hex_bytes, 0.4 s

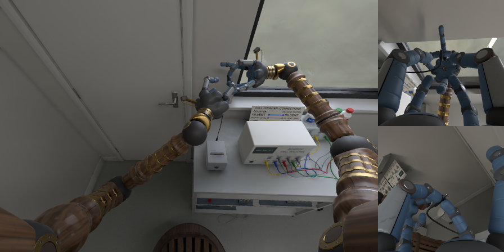R 184 407 645, -100 7 -5, 7 100 0, 4, tips 0 -11 162, 115 0 177, 0 12 162, -116 0 177. L 138 404 550, 43 4 90, -59 -75 31, 56, tips 0 38 179, 38 0 179, 0 -38 179, -38 0 179. Base. Head 0 50. Camera 1755, 0 77 64, 100 0 0

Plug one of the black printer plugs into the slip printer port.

800800800800800800FFF8008008008008008008008008008008008007F27CE8627AA78372999380088F7FF8988008007FD7677FE7717FF7FF800800800800800
